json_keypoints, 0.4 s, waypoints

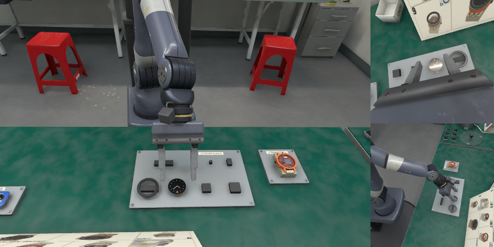R 556 26 66, 63 -8 -77, -12 -99 0, 57. Camera 861 -35 513, -71 16 -68, 19 98 4
{"arm": {"points": [481.0, 35.2, 158.9, 561.0, 63.8, 65.9, 551.6, -12.7, 66.2]}}

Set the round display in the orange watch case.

{"arm": {"points": [481.5, 34.1, 127.9, 562.0, 61.5, 34.9, 551.8, -14.9, 35.5]}}
